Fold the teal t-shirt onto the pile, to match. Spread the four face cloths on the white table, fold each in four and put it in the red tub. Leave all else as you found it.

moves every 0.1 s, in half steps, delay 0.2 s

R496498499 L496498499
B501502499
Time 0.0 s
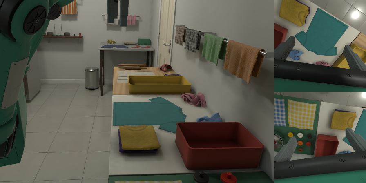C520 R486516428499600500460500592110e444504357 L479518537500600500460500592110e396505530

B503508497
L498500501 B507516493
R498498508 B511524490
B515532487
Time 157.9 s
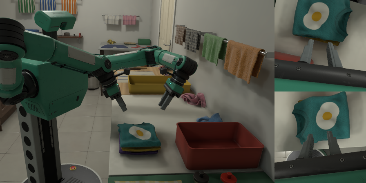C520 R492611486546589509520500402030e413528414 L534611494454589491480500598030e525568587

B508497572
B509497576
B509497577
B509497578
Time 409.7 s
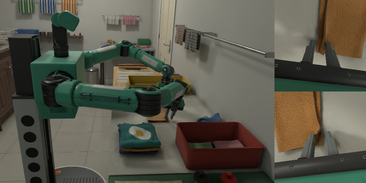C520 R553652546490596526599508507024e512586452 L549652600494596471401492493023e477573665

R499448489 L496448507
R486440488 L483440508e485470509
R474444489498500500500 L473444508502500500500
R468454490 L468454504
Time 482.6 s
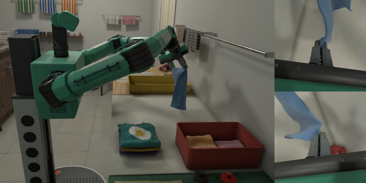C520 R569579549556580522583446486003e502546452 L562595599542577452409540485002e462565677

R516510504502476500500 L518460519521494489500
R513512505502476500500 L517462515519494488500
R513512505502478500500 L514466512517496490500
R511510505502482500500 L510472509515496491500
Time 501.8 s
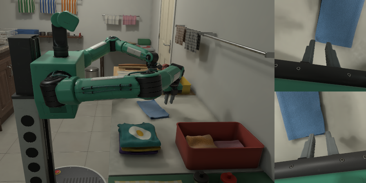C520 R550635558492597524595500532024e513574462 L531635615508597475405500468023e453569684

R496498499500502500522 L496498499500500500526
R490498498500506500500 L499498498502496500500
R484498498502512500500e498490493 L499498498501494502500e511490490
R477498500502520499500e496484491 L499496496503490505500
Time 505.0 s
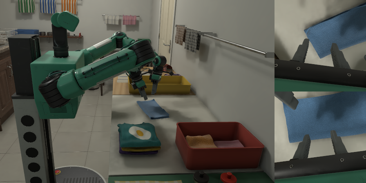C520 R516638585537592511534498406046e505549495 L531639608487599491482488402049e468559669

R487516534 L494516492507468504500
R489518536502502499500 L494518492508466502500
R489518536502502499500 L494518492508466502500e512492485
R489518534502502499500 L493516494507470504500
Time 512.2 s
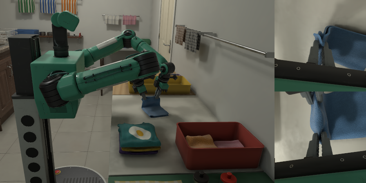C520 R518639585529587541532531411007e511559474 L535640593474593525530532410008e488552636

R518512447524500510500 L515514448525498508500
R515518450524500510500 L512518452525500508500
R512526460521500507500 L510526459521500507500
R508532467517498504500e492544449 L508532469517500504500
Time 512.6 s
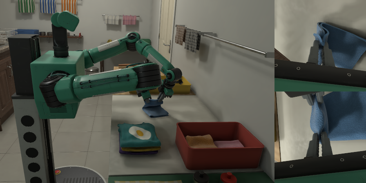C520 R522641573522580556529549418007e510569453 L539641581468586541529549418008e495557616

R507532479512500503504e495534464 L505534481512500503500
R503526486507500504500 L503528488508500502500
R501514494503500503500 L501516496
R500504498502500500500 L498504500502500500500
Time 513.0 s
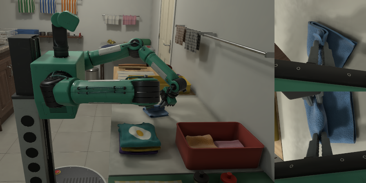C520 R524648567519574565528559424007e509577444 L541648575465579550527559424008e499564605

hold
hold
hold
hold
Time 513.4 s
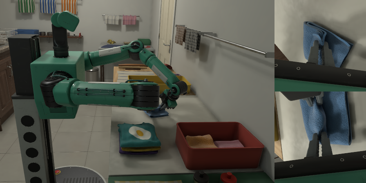C520 R524649566519573565528560425007e509578443 L541649575465579551526560425008e499565604

hold
hold
R497498505 L499498504
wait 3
R496494501499500498521 L498494501499498498522
R496490501 L498490501
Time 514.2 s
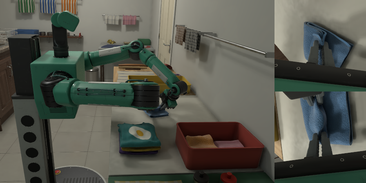C520 R524649567519573565528560425007e509578444 L542649575465579551526560425008e499565605

R496492501 L498490501499498498500
hold
hold
L498500501
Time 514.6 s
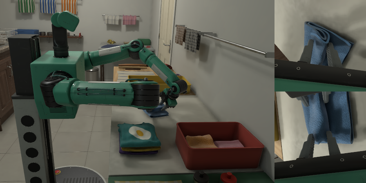C520 R524648567519574565528559424028e509577444 L542648575465580549528559424030e498564606

hold
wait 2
R499498498495502497500 L499498498494500499500
R500498492489502495500 L500498492488500497500
R501498488483500494500 L503498488483500494500
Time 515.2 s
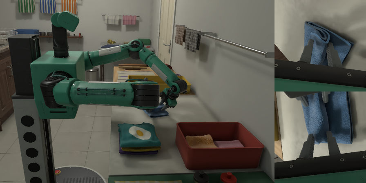C520 R524648567520574565528559424028e509577444 L542648575465580549528559424030e498564606

R504500484477500492500 L504498484479500493500e497494520
R504500483473500491500 L504500483475500492500
R505500481471500491500e501458535 L505500481471502491500
R505500481472500489500e500458533 L505502479472502489500
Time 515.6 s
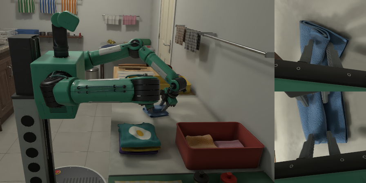C520 R525648564524581554530546417028e509570448 L543648572469587538531547417030e497562612

R505500481472500489500e499462535 L507502479472500489500
R505500481471500491500e499464535 L505502479471500491500
R507500479471502491500e498466539 L506502477471500491500
R509500473473502491500 L509502471471500491500
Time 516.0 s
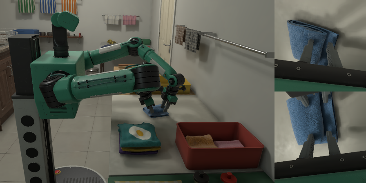C520 R526648559530588537533526409028e509561455 L544649567476595519533527409030e496562620

R508498467476500490500 L511500466473500491500
R512496462478500490500 L512494460479500493500
R509490463481500493500 L510486461483500494500
R505468481 L503466478491500496500
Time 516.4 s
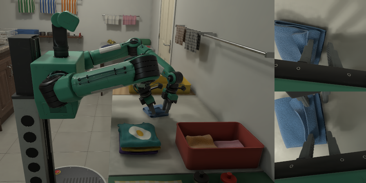C520 R529648553537591519534506406028e508555460 L547650561483598500534506406030e496564625

R499448498e486468497 L499446498
R493444511498500501500 L498438510
R491448518497500503500 L499444520
R490460524499500506500 L505454530
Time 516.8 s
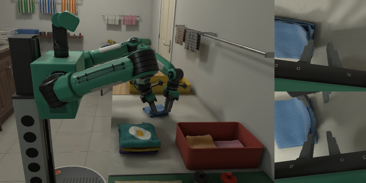C520 R530640550539591514534500406028e505549460 L548642557485599495534500406030e494560626

R488468530499500506500 L508462535
R489474528499500504500 L507470531
R488480522499500504500 L504480526
R493490511 L502488515
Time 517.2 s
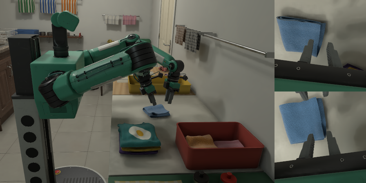C520 R528633555535593512534499406028e504546464 L549633564485599495534500406030e492557631

R497496503
L498498500
hold
hold
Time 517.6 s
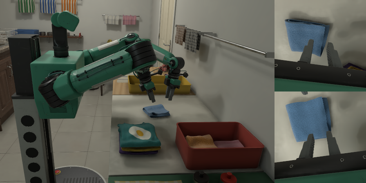C520 R527631558534593512534500406028e504546465 L550631566485599495534500406030e491557632

hold
hold
R499498498
hold
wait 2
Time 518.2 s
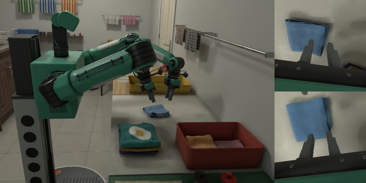C520 R527631557534593512534500406028e504546465 L550631566485599495534500406030e491557632

R501500504500498500536 L500492515499504498540
R504502509500496502500 L502484533499510496540
R504504516499494504500 L503476552499516496540
R505506522497492505500 L502470565497520495526e479490540
R506510524497490505500 L500468574498524493500
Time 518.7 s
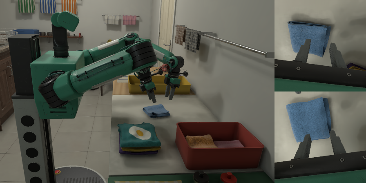C520 R528631559532594512536500407063e505547466 L551629571487599495529499404064e489556636

R508514525499490506500 L496466581498526491500
R510516525498494508500 L490468580496526493500
R510518527496498509500 L486470579494528492500
R509522529496500509500 L480470579492528492500
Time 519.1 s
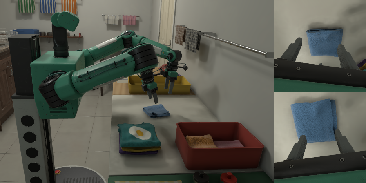C520 R530634564527595512542500409064e507551471 L551622587491599495512496401079e482553649

R509528529496500509500 L474470576491528494500
R510528525496500507500 L472474571493526494500
R509528523498500508500 L471478565493524494500e453506554
R508524518499500506500 L473482551493520494500
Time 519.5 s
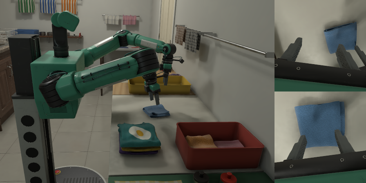C520 R532640570520598509543499409064e510557479 L546617604495599490491489401079e471555664

R505518514499500504500e504516524 L479486534495516495500
R502510507500500502500 L488492515
R500502500 L493496502
hold
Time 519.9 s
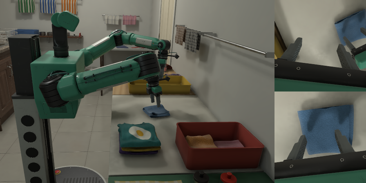C520 R534644574516598507542500409064e511560484 L542614614497599486477486404079e464555672

L499498498
hold
hold
L499498496
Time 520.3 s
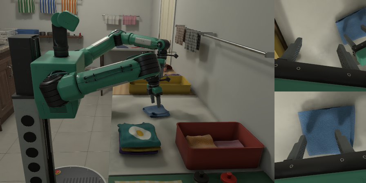C520 R534645574516598507543500409064e511560483 L541614614497599486477486404079e464555672

hold
hold
hold
R497508497
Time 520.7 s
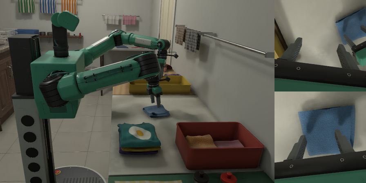C520 R534645574516598507543500410064e511560483 L541614614497599486477486404079e464555672

R495518497
R495524497
R495522497
R494522499
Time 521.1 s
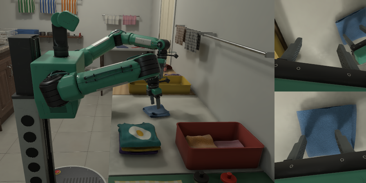C520 R534648574516598507543500410064e511562484 L541614614497599486477486404079e464555672

R496520499
R497514497
hold
hold
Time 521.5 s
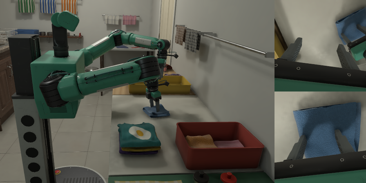C520 R533652574516598508543500410064e512564484 L541614614497599486477486404079e464555672

L499498498
hold
R499502498
R500504498
hold
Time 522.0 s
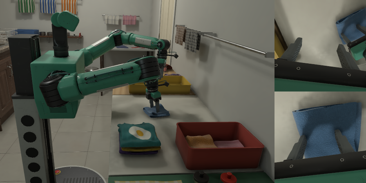C520 R533652574516598508543500410064e512564484 L541614614497599486477486404079e464555672

R499504498
R499504498
R500506498
hold
hold
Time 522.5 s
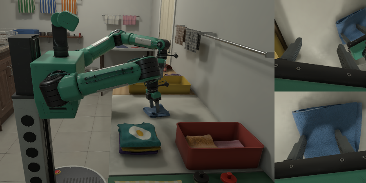C520 R533653574516598508543500410064e512564484 L541614614497599486477486404079e464555672

R499504498500500500493
hold
R499506498500500500493
hold
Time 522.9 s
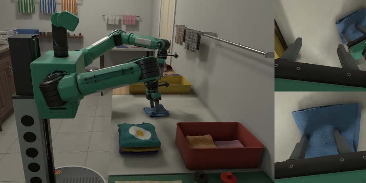C520 R533653574516598508543500410057e512564484 L541614614497599486477486404079e464555672

R499506498500500500493
hold
R499506498500500500493
hold
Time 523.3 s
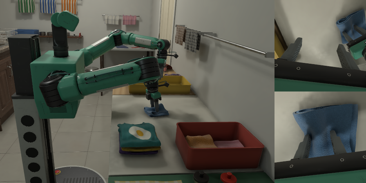C520 R533653574516598508543500409044e512565484 L541614614497599486477486404079e464555672

R499506498500500500493
hold
R499506498500500500493
hold
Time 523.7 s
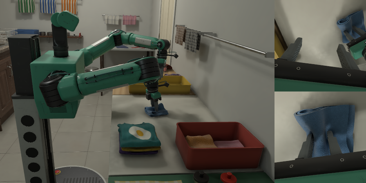C520 R533653574516598508542500409031e512565484 L541614614497599486477486404079e464555672

R499506498500500502493
hold
R499508498500500500493
hold
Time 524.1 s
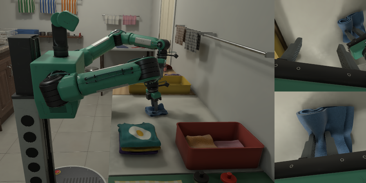C520 R533653574516598508542500409022e512565484 L541614614497599486477486404079e464555672

hold
R499506498
R499506498500500500493
R499508498500500500504
R497508497500498500504
R497506497
hold
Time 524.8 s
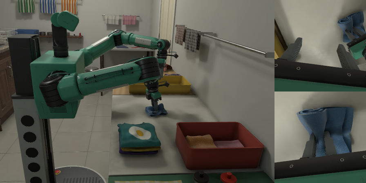C520 R533653574516598508542500409019e512564484 L541614614497599486477486404079e464555672

R499508498
hold
hold
R499506498
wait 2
R500490494498502501500
R504474491
